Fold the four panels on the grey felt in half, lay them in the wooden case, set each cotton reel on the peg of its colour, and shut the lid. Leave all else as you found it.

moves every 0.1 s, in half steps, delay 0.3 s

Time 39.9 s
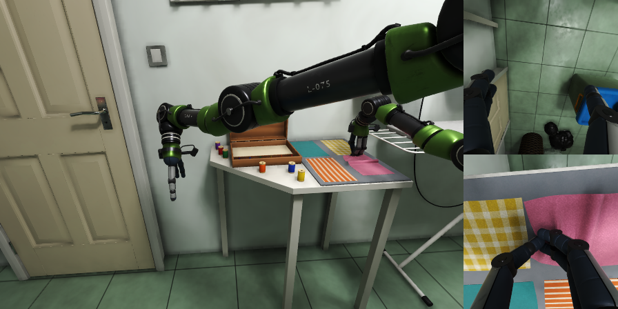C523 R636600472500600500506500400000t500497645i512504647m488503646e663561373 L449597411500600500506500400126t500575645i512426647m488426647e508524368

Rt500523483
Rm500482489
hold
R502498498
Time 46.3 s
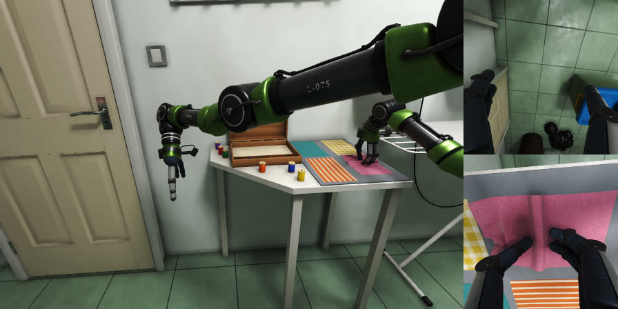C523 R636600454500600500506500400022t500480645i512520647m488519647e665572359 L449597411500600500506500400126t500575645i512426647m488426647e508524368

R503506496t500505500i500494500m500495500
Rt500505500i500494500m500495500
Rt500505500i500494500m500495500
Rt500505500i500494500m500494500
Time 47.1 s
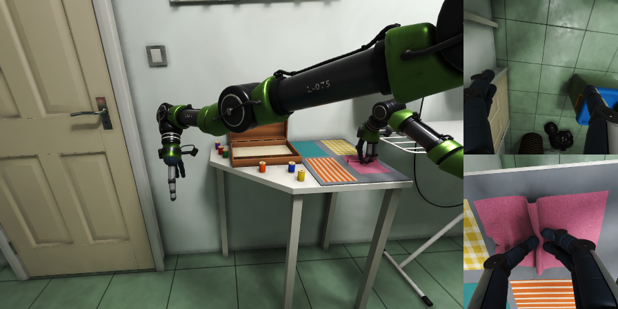C523 R636600454500600500506500400003t500489646i512509647m488509647e665572359 L449597411500600500506500400126t500575645i512426647m488426647e508524368

Rt500507497i500494497m500495497
Rt500519491i500487493m500487493
Rt500528484i500480488m500480488
Rt500530481i500477486m500478487
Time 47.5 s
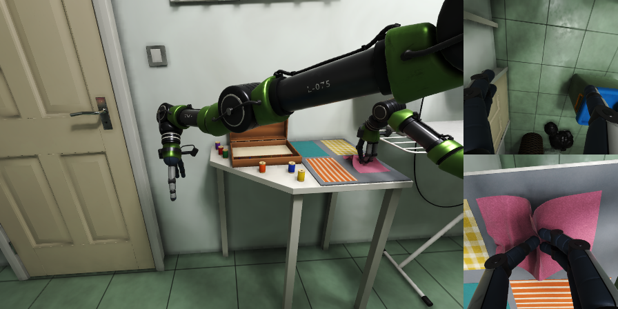C523 R636600454500600500506500400000t500489646i512504647m488504647e665572359 L449597411500600500506500400126t500575645i512426647m488426647e508524368

R503504496t500529482i500477487
hold
hold
R503506496
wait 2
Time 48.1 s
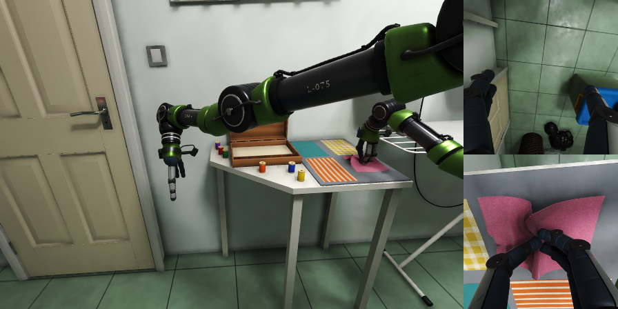C523 R636600454500600500506500400000t500493644i512504646m488503646e665572359 L449597411500600500506500400126t500575645i512426647m488426647e508524368

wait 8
R502496498
R502492498
R502480498
R502468498
R500456498
R500452498
R501450496
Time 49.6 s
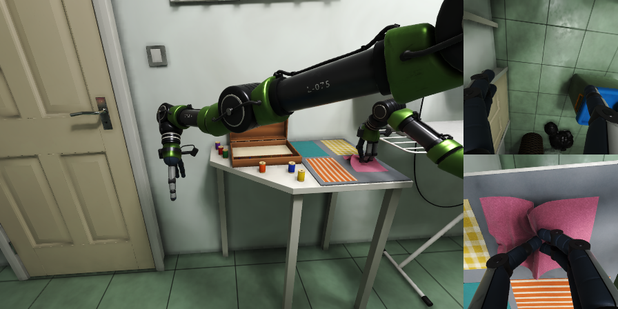C523 R636599454500600500506500400000t500493644i512504646m488503646e665572359 L449597411500600500506500400126t500575645i512426647m488426647e508524368

R502450498
R502450498
R502450498
R502450498
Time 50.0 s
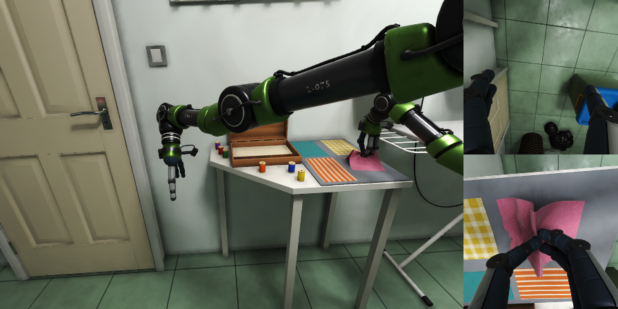C523 R636592454500600500506500400000t500493644i512504646m488503646e664571361 L449597411500600500506500400126t500575645i512426647m488426647e508524368

R502450498
R502450498
R502454498
R502462498
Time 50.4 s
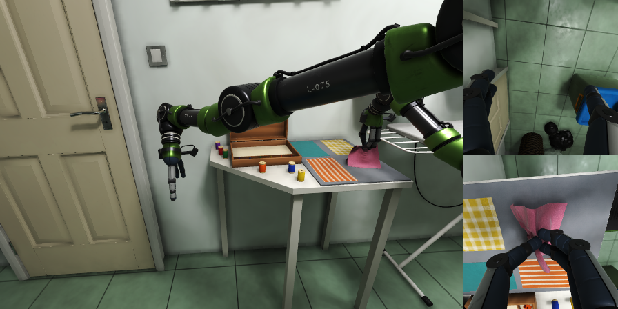C523 R636585454500600500506500400000t500493644i512504646m488503646e663569364 L449597411500600500506500400126t500575645i512426647m488426647e508524368

R502470498
hold
hold
hold
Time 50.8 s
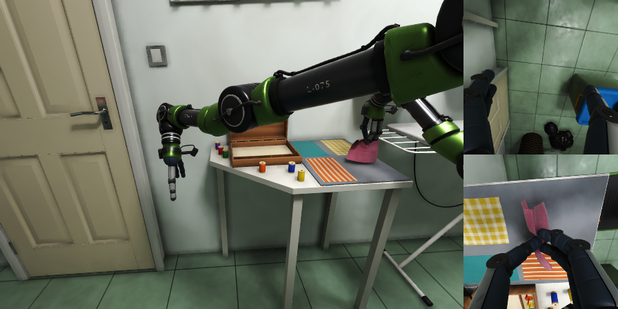C523 R636577454500600500506500400000t500493644i512504646m488503646e662567366 L449597411500600500506500400126t500575645i512426647m488426647e508524368

hold
hold
hold
hold
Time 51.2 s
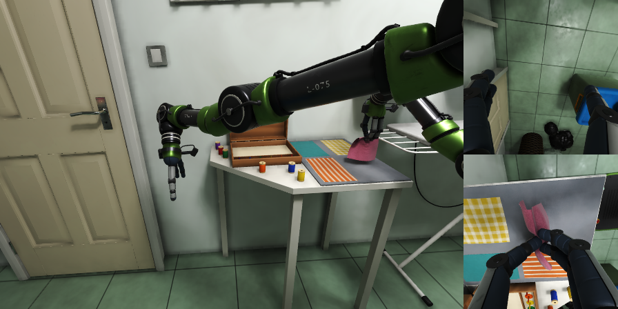C523 R636575454500600500506500400000t500493644i512504646m488503646e662566367 L449597411500600500506500400126t500575645i512426647m488426647e508524368

R501502496502500500500
R501508496504500501500
R501516492508500501500
R502524488512500502500
R503530482518500501500
R504534476522500501500
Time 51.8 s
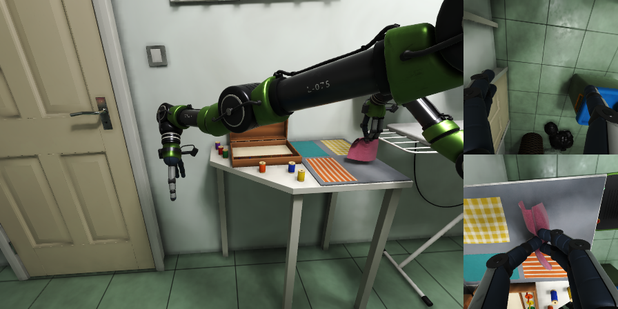C523 R636576454500600501506501400000t500493644i512504646m488503646e662566367 L449597411500600500506500400126t500575645i512426647m488426647e508524368

R504534470524500502500
R505534466524500502500
R505534464524500502500
R504532462526500502500
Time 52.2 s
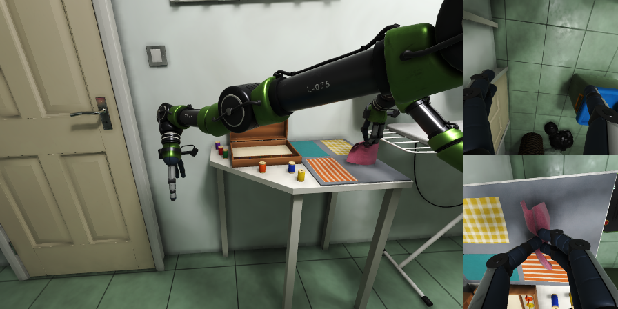C523 R636580452500600509506509401000t500493644i512504646m488503646e663571360 L449597411500600500506500400126t500575645i512426647m488426647e508524368

R504532462526500502500
R504530462528500502500
R504528460528500502500
R504528458528500502500
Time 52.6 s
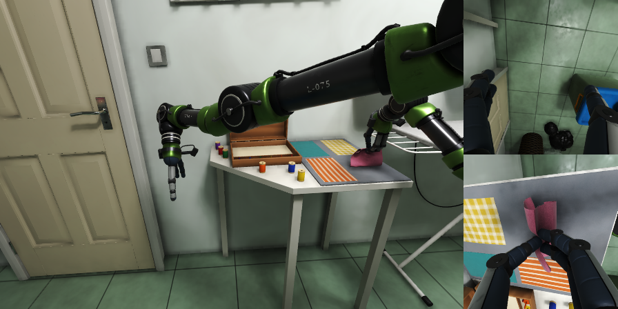C523 R637586447499597522506522403000t500493644i512504646m488503646e667578347 L449597411500600500506500400126t500575645i512426647m488426647e508524368

R506526456526500502500
R504524456526500502500
R504522456524500502500
R504522456522500501500t500527483
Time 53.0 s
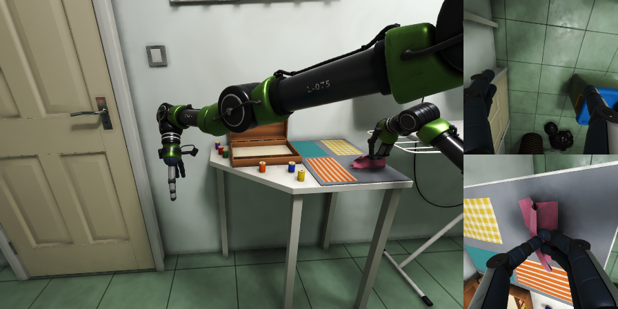C523 R637591441498593537506537407000t500493644i512504646m488503646e672583333 L449597411500600500506500400126t500575645i512426647m488426647e508524368

R504518460520500501500
R503516464516500500500
R504512472512500502500
R503508478510498501500
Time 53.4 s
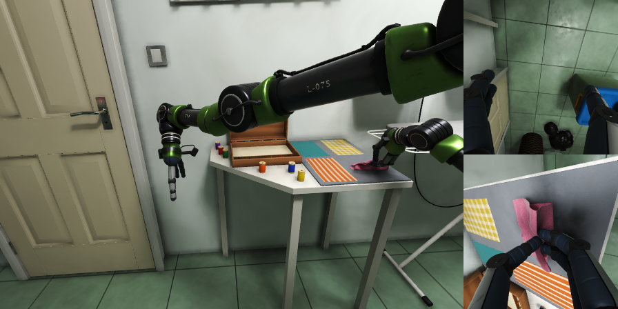C523 R637594435497587550505550413000t500493644i512504646m488503646e677586320 L449597411500600500506500400126t500575645i512426647m488426647e508524368

R502504486
hold
hold
R502500498
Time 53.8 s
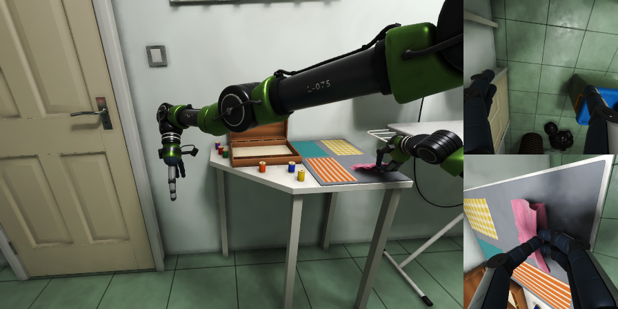C523 R638597430496583556505556418000t500493644i512504646m488503646e681586312 L449597411500600500506500400126t500575645i512426647m488426647e508524368

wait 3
Ri500478487m500479488
Rt500518489i500486491m500487492
Rt500501497i500502497m500503498
Rt500488501i500513500m500514500
Rt500485502i500515501m500516501
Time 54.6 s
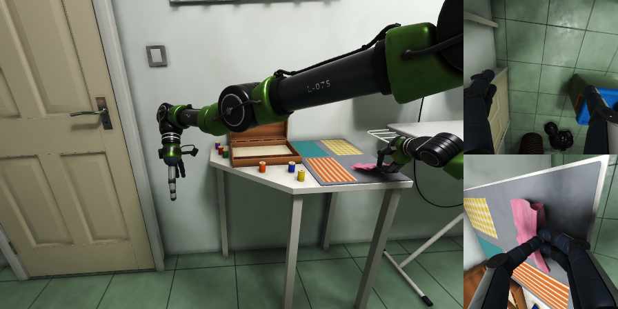C523 R638597429496582557506558418000t500494644i512504646m488503646e682586311 L449597411500600500506500400126t500575645i512426647m488426647e508524368

Rt500485503i500514502m500514502
Rt500494501i500506501m500506501
Ri500501500
hold
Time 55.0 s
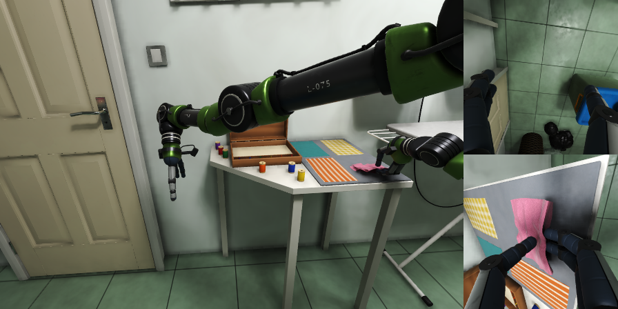C523 R638597429496582557506557418016t500483645i512516646m488516646e682586311 L449597411500600500506500400126t500575645i512426647m488426647e508524368

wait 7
R501496490500502500500t500498500i500503500m500503500
R503490482
R502476474498502500500t500498500i500502500m500502500
R502464472494500499500
R497452477486500500500
R494448487476500500500
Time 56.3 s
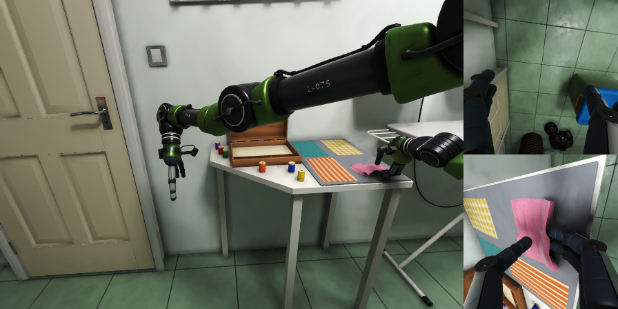C523 R638597428496582557505557418026t500478645i512521646m488521646e682586310 L449597411500600500506500400126t500575645i512426647m488426647e508524368

R489446494470500500500
R484446502466500499500
R478448509466500497500
R473450518466500497500
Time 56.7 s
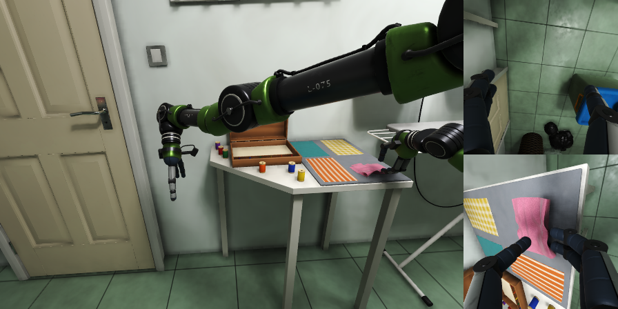C523 R637591424497585552505552415027t500477645i512522647m488522647e681586312 L449597410500600500506500400126t500575645i512426647m488426647e508524368

R468456528470500498500
R467460533472500498500
R471470532478500499500
R478478525484500500500
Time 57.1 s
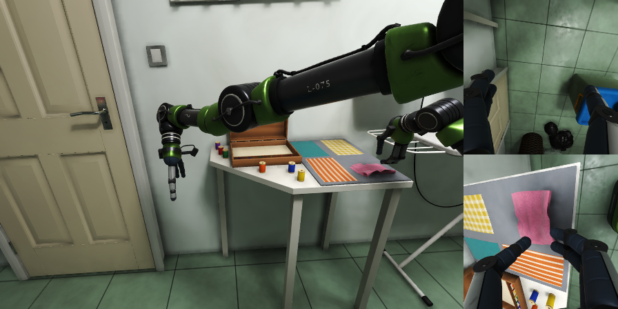C523 R634583425498593535505536407028t500477645i512522647m488522647e672585327 L449597411500600500506500400126t500575645i512426647m488426647e508524368

R488488514
hold
hold
R502498498
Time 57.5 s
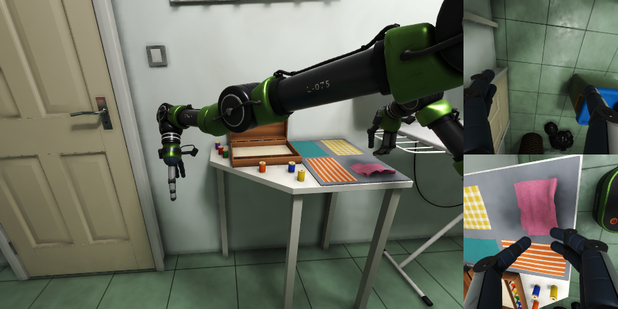C523 R629578430499598522506522403028t500477645i512522647m488522647e664580341 L449597411500600500506500400126t500575645i512426647m488426647e508524368

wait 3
R494498501498500500500t500499500i500501500m500501500
R483500506
R468502513494500501500
R455506520492502501500
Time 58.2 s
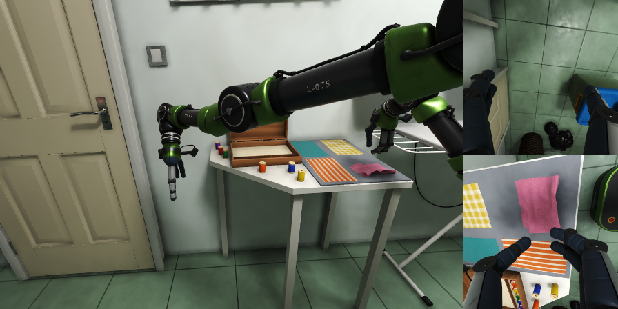C523 R628577431499598521506521402028t500477645i512522647m488522647e663579343 L449597411500600500506500400126t500575645i512426647m488426647e508524368

R444510524490502501500
R437514527488502500500
R435518527488502500500
R433522526488502500500
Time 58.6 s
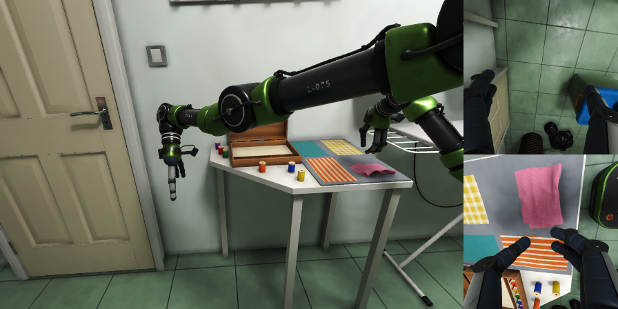C523 R623578434499599517505517402029t500476645i512523647m488523647e661578346 L449597411500600500506500400126t500575645i512426647m488426647e508524368

R435526527488502500500
R437530527490502501500
R437534527490502501500
R442538526490502501500
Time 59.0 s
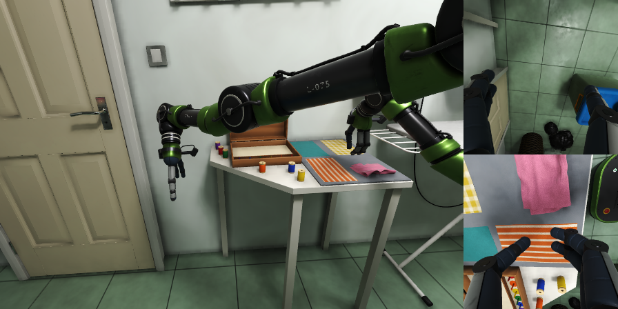C523 R612581438499599510504510401029t500476645i512523647m488523647e655573353 L449597411500600500506500400126t500575645i512426647m488426647e508524368

R446544524490502501500
R452550521492502501500
R468554513494502501500
R481556507
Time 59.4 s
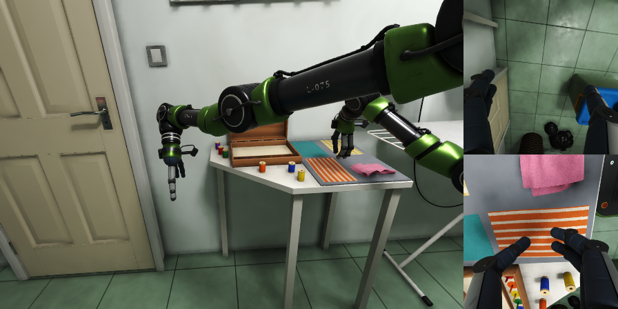C523 R602587443500600504503504400029t500476645i512523647m488523647e649568358 L449597411500600500506500400126t500575645i512426647m488426647e508524368

R494550501
R500540498500500500500
R502522498
R502510498
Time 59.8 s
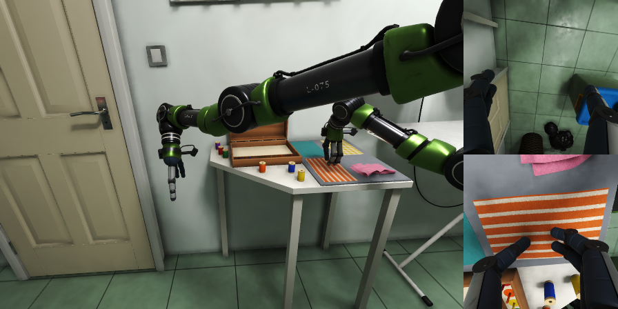C523 R596596445500600500502500400029t500476645i512523647m488523647e646565361 L449597411500600500506500400126t500575645i512426647m488426647e508524368

hold
hold
hold
hold
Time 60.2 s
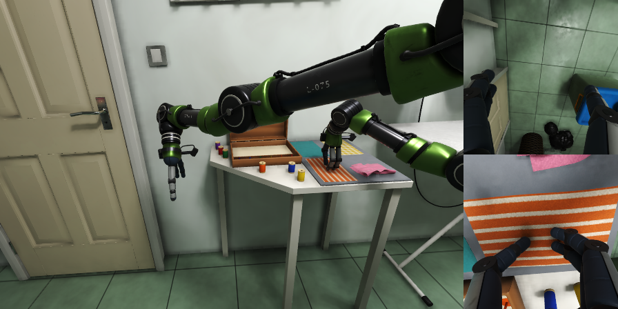C523 R596600445500600500502500400029t500476645i512523647m488523647e646565360 L449597411500600500506500400126t500575645i512426647m488426647e508524368

R502500498
R502502498
R502506498
R502506498
R502508498
hold
R502506498
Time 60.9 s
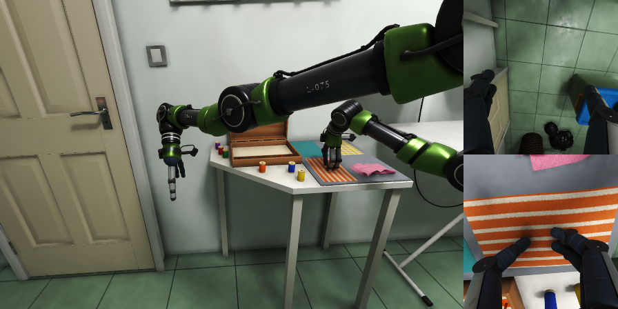C523 R596600445500600500502500400029t500476645i512523647m488523647e646565360 L449597411500600500506500400126t500575645i512426647m488426647e508524368

hold
hold
R502504498t500499500
hold
Rt500499501
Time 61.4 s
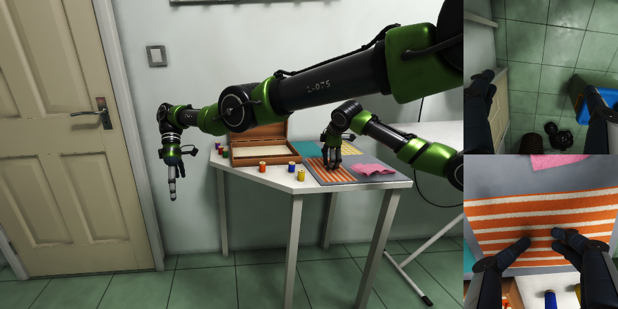C523 R596600445500600500502500400029t500476645i512523646m488523646e646565360 L449597411500600500506500400126t500575645i512426647m488426647e508524368

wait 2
Rt500504500i500495500m500495500
Rt500505500
R503506496
Rt500505500i500495500m500495500
Rt500505500i500495500m500495500
Rt500500499i500495500m500495500
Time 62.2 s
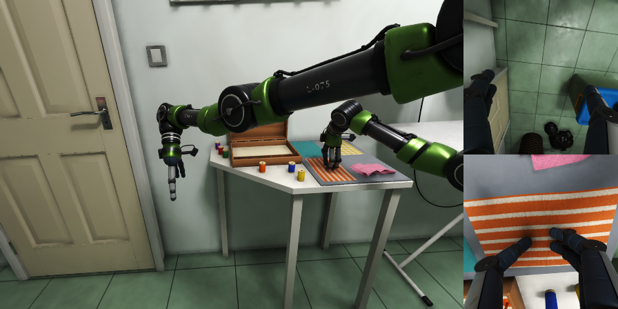C523 R596600446500600500502500400023t500479646i512520647m488520647e646565360 L449597411500600500506500400126t500575645i512426647m488426647e508524368

Rt500499500i500495500m500495500
Ri500495500m500495500
Ri500495500m500495500
Ri500495500m500495500
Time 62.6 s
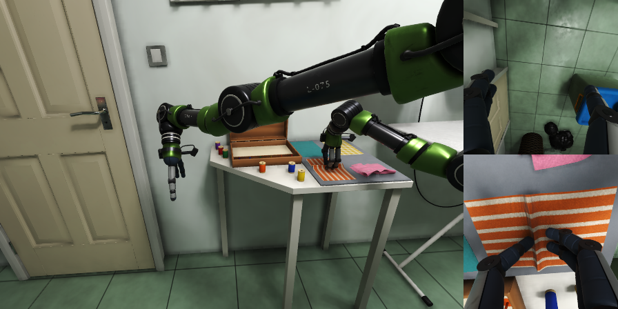C523 R596600445500600501502501400017t500481645i512515647m488515647e646566360 L449597411500600500506500400126t500575645i512426647m488426647e508524368

R502504498i500495500m500495500
Ri500495500m500495500
R502506498i500495500m500495500
Ri500495500m500495500
